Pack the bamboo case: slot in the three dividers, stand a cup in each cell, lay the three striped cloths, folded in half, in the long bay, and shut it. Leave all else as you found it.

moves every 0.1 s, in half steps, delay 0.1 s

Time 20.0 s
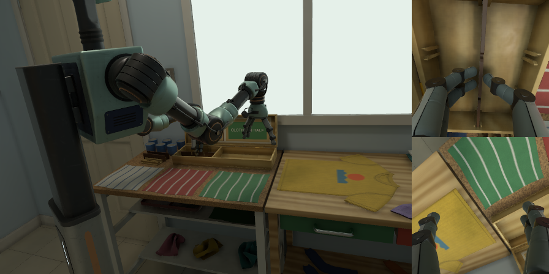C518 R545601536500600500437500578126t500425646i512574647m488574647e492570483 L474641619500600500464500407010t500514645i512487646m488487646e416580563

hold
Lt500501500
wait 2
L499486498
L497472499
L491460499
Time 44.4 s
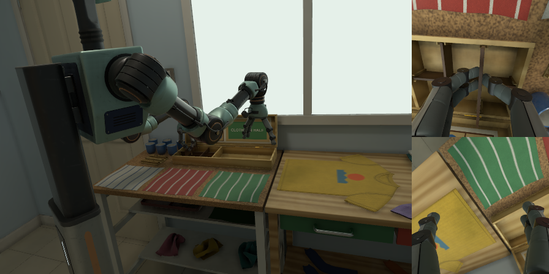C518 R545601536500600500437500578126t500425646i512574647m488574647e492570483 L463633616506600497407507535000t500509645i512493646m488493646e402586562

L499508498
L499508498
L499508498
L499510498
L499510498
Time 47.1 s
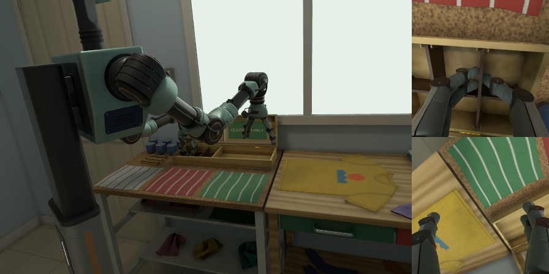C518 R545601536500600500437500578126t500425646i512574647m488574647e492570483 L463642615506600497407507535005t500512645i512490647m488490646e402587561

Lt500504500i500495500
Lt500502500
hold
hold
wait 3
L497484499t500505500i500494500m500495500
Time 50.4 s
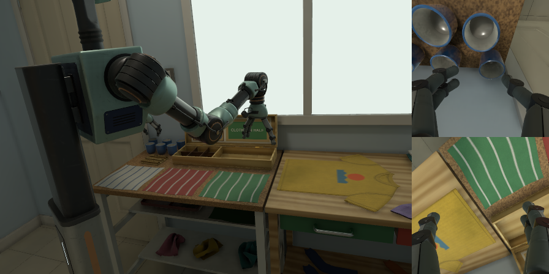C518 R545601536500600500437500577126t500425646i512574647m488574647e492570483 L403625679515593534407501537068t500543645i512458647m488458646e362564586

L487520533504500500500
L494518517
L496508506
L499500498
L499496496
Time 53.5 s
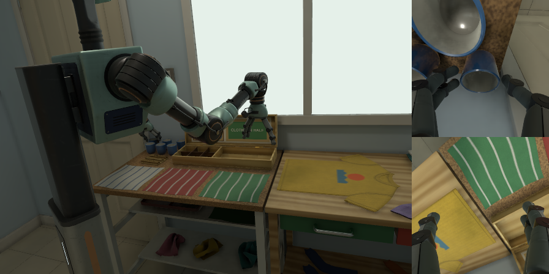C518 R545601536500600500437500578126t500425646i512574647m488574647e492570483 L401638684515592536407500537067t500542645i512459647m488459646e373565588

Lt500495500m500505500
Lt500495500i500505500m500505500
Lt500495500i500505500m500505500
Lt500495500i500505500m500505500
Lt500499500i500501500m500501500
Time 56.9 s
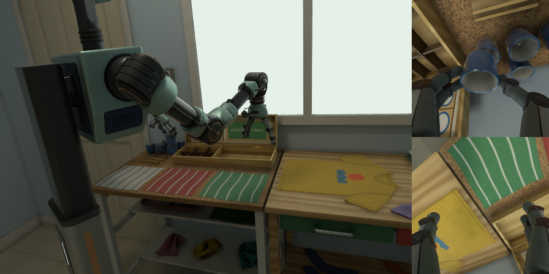C518 R545601536500600500437500578126t500425646i512574647m488574647e492570483 L439620641528592527430500572052t500535645i512466647m488466646e362577574

L566496465499512498500
L568498471499510498500
L567500473500510500500
L569498472500510500500
L569498472500510500500
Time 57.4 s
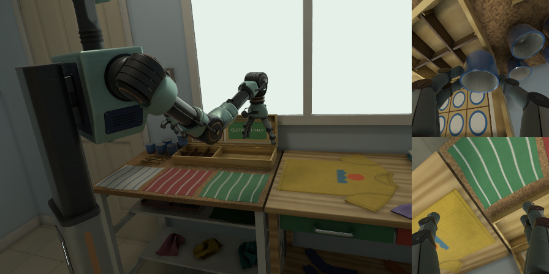C518 R545601536500600500437500578126t500425646i512574647m488574647e492570483 L458620633531592524438501579052t500535645i512466647m488466646e380585569

L569496472500510500500
L567496473502510499500
L569498472502510499500
L569500472500510500500
L569498472500510500500
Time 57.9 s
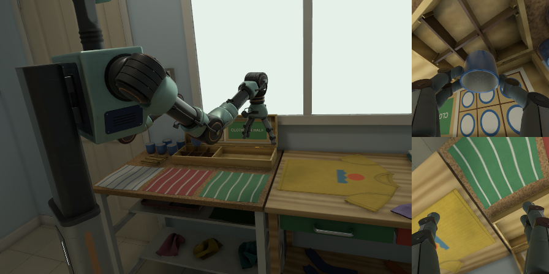C518 R545601536500600500437500578126t500425646i512574647m488574647e492570483 L477620627533592521446501584052t500535645i512466647m488466646e400586563

L569500472500510500500
L560506478500508500500
L553510481502506499500
L538512486502504499500
L524512491
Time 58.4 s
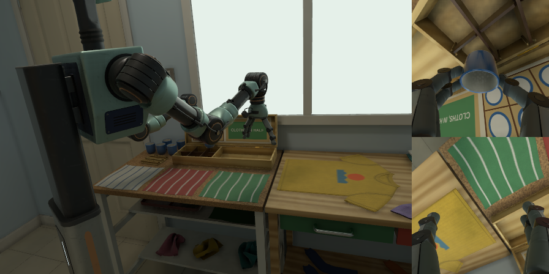C518 R545601536500600500437500578126t500425646i512574647m488574647e492570483 L492623621534592519452500588052t500535645i512466647m488466646e413584559

L511506496
hold
hold
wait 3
L498498501
hold
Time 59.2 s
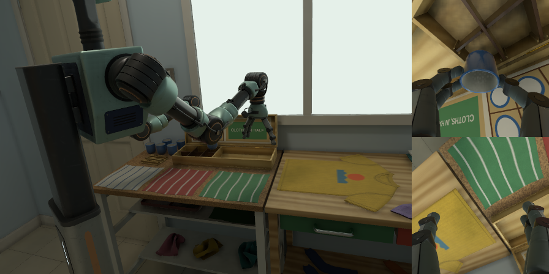C518 R545601536500600500437500578126t500425646i512574647m488574647e492570483 L494624621534592519452500588052t500535645i512466647m488466646e415584558

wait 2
L499498498
L499504496
L499508496
L499510496
L499508498
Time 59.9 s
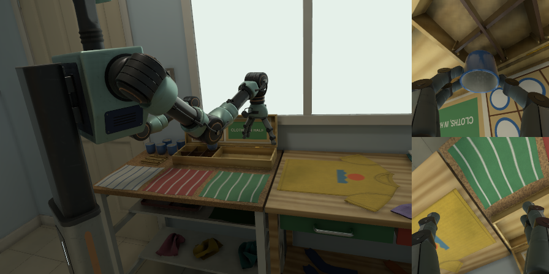C518 R545601536500600500437500578126t500425646i512574647m488574647e492570483 L494626621535592519452500588052t500535645i512466647m488466646e414584558

L499510498
L499508498
L499508496
L499508496
L497508499
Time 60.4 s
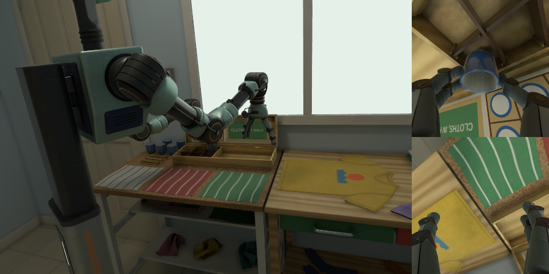C518 R545601536500600500437500578126t500425646i512574647m488574647e492570483 L494629621534592519452500588052t500535645i512466647m488466646e414584558

L497508499
L499508498
L499508498
L499508498
L499508498
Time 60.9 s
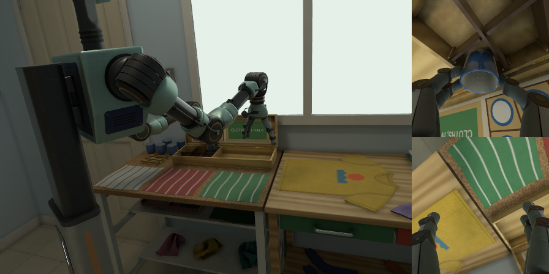C518 R545601536500600500437500578126t500425646i512574647m488574647e492570483 L494632622535592519452500588052t500535645i512466647m488466646e414584558

L499508496
L499508496
L499508498
L499508498
L499508498
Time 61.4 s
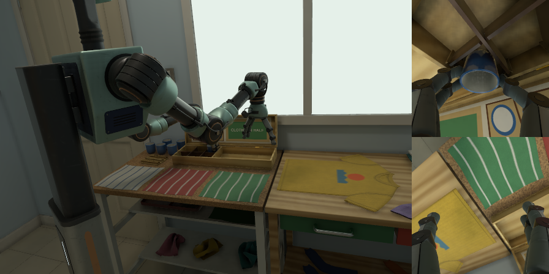C518 R545601536500600500437500578126t500425646i512574647m488574647e492570483 L494636622535592519452500588052t500535645i512466647m488466646e414584557

L499496498
L497496497
hold
hold
hold
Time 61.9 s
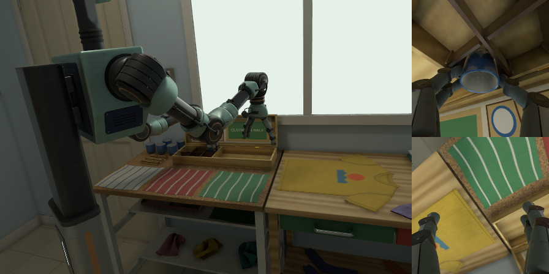C518 R545601536500600500437500578126t500425646i512574647m488574647e492570483 L494636622535592519452500588052t500535645i512466647m488466646e414584557

hold
Lm500512498
Lt500493499i500506499m500506499
Lt500501500i500499500m500499500
Lt500502500i500498500m500498500
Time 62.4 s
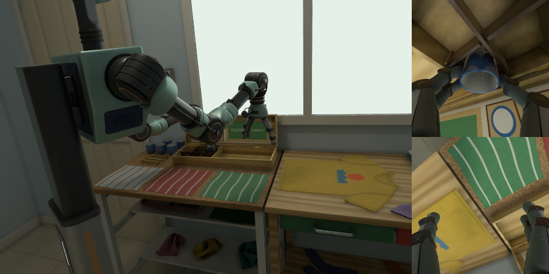C518 R545601536500600500437500578126t500425646i512574647m488574647e492570483 L494636622535592519452500588052t500535645i512466647m488466646e414584557

Lt500503500i500497500m500497500
Lt500503500i500496500m500496500
Lt500504500i500496500m500496500
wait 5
L497484499t500501500i500499500m500498500
L496468500
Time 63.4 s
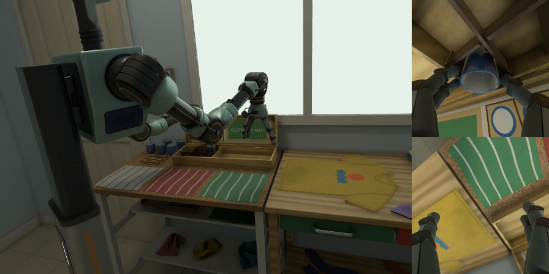C518 R545601536500600500437500578126t500425646i512574647m488574647e492570483 L494635621534592519452500588064t500541645i512460647m488461646e414584557

L486458503500498500500
L472458506498496501500i500499500
L450470514498492501500
L430486519499490503500
L421494523499488503500
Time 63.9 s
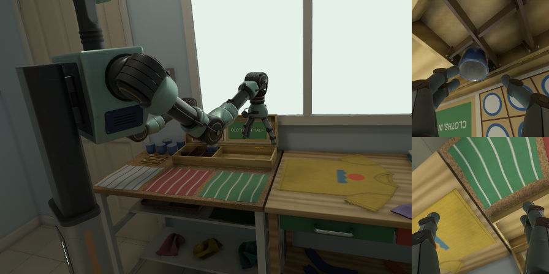C518 R545601536500600500437500578126t500425646i512574647m488574647e492570483 L486627624533592519448501586066t500542645i512460647m488459646e406586560

L420496525499488503500
L418496526499488503500
L419496524499488503500
L419496524499486503500
L422496525499488503500
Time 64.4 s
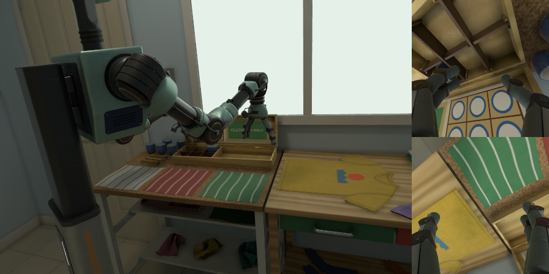C518 R545601536500600500437500578126t500425646i512574647m488574647e492570483 L464626631529593522439500579066t500542645i512459647m488459646e387587566

L421494527499488503500
L424496530498488501500
L433496544498488501500
L446498556497488503500
L454496566497490503500
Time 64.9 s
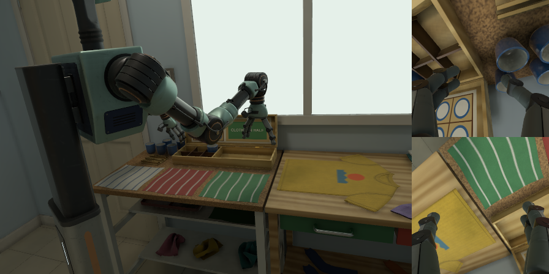C518 R545601536500600500437500578126t500425646i512574647m488574647e492570483 L444626642524594523430501571066t500542645i512459647m488459646e373580574

L457498569499490503500
L456496572499490503500
L457496569499490503500
L457496569499490503500
L460500566499490503500
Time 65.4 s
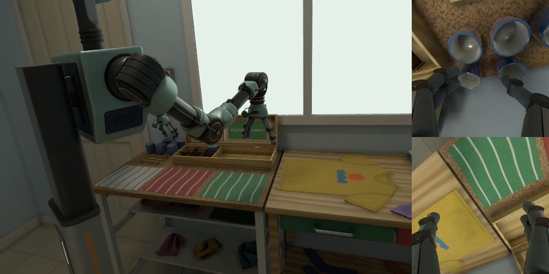C518 R545601536500600500437500578126t500425646i512574647m488574647e492570483 L432626662520595523423501564066t500542645i512459647m488459646e376572583

L467510555501492502500
L475520541501494502500
L486526520
L493526505
L497524497
